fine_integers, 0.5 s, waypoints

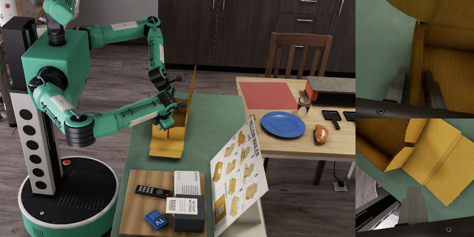R 554 -215 139, -14 40 -90, 65 -65 -39, 0. L 597 109 28, 50 -3 -87, -5 -100 0, 26. Base. Camera 731 -1631 1208, -6 81 -58, 99 10 4
55376,-21498,13851,-25137,-9851,-220,0,59695,10883,2807,30180,-731,8104,2633,0,0,0

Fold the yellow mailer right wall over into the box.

55015,-25992,10362,-24808,-4962,-280,0,59905,11018,1757,30100,-735,8443,2633,5,11,0
